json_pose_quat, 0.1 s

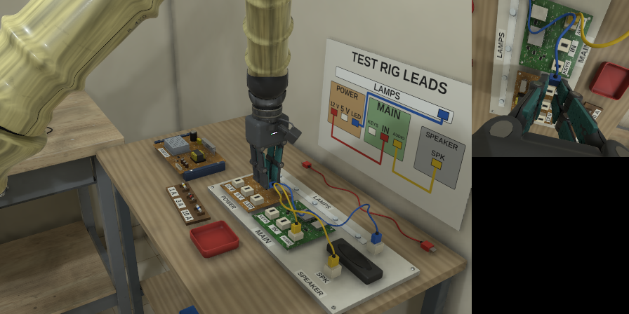R 662 -447 108, 2 -1 -100, -78 63 -2, 17. Base. Camera -208 -727 645, 82 33 -47, 37 -93 -1
{"arm": {"position": [0.662, -0.447, 0.108], "rotation": [0.006, -0.432, 0.902, -0.008], "gripper": 0.017}, "base": [0.000, 0.000, 0.000]}

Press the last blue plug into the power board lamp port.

{"arm": {"position": [0.662, -0.444, 0.087], "rotation": [-0.001, -0.435, 0.900, -0.005], "gripper": 0.000}}
